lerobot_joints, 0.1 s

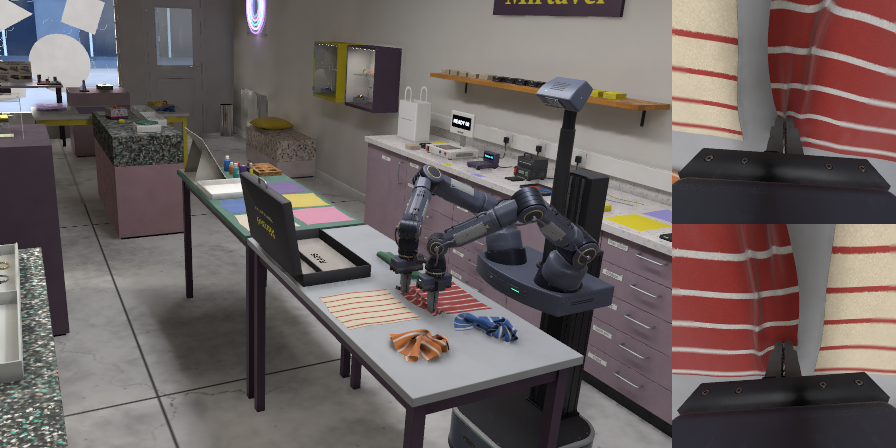R joints 8 61 37 77 -58 68 -44, 558 -89 865, 0 0 -100, 100 0 0, 2. L joints -4 57 17 78 -40 59 -51, 555 79 864, 1 0 -100, -100 -1 -1, 2. Torso joints 517. Base. Camera 1736 1720 1774, -42 -86 -30, -90 43 4
{"right_j1.pos": 8.3, "right_j2.pos": 61.3, "right_j3.pos": 37.1, "right_j4.pos": 77.5, "right_j5.pos": -57.8, "right_j6.pos": 67.9, "right_j7.pos": -44.0, "right_grip.pos": 2, "left_j1.pos": -4.0, "left_j2.pos": 56.6, "left_j3.pos": 16.6, "left_j4.pos": 78.0, "left_j5.pos": -40.0, "left_j6.pos": 58.5, "left_j7.pos": -50.8, "left_grip.pos": 2, "t1.pos": 516.8, "forward.pos": 0.0, "left.pos": 0.0, "turn_left.pos": 0.0}

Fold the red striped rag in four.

{"right_j1.pos": 8.6, "right_j2.pos": 57.6, "right_j3.pos": 37.8, "right_j4.pos": 81.5, "right_j5.pos": -57.2, "right_j6.pos": 67.4, "right_j7.pos": -42.3, "right_grip.pos": 3, "left_j1.pos": -4.6, "left_j2.pos": 53.3, "left_j3.pos": 16.7, "left_j4.pos": 81.5, "left_j5.pos": -40.1, "left_j6.pos": 57.8, "left_j7.pos": -49.4, "left_grip.pos": 3, "t1.pos": 516.9, "forward.pos": 0.0, "left.pos": -0.1, "turn_left.pos": 0.0}
